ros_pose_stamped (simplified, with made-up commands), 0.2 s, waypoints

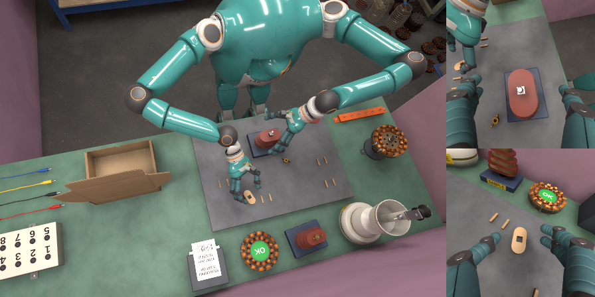R 591 -187 64, 73 25 -63, 48 -85 22, 65, tips 0 -42 146, 12 40 146, -12 41 147. L 409 -69 120, 1 -58 -81, -98 17 -13, 126, tips 0 74 146, 12 -72 147, -12 -72 147. Base. Camera 742 -404 1062, -31 15 -94, 23 97 8
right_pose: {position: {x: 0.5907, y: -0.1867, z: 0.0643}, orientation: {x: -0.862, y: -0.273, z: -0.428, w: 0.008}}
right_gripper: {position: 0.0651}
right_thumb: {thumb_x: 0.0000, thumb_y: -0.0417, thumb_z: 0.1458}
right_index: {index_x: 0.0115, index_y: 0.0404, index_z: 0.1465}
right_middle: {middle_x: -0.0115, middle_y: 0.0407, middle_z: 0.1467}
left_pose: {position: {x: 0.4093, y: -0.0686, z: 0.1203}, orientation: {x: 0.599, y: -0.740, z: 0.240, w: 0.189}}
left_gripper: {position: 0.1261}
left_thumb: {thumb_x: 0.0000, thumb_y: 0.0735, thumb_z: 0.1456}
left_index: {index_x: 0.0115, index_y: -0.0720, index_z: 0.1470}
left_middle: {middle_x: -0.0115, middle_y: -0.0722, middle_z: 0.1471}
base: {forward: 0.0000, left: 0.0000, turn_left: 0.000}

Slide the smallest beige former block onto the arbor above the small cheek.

right_pose: {position: {x: 0.6001, y: -0.1834, z: 0.0465}, orientation: {x: -0.861, y: -0.275, z: -0.427, w: 0.009}}
right_gripper: {position: 0.0418}
right_thumb: {thumb_x: 0.0000, thumb_y: -0.0292, thumb_z: 0.1458}
right_index: {index_x: 0.0115, index_y: 0.0279, index_z: 0.1465}
right_middle: {middle_x: -0.0115, middle_y: 0.0282, middle_z: 0.1467}
left_pose: {position: {x: 0.4056, y: -0.0556, z: 0.1323}, orientation: {x: 0.602, y: -0.746, z: 0.224, w: 0.176}}
left_gripper: {position: 0.1063}
left_thumb: {thumb_x: 0.0000, thumb_y: 0.0613, thumb_z: 0.1457}
left_index: {index_x: 0.0115, index_y: -0.0604, index_z: 0.1465}
left_middle: {middle_x: -0.0115, middle_y: -0.0611, middle_z: 0.1467}
base: {forward: 0.0001, left: -0.0002, turn_left: 0.000}
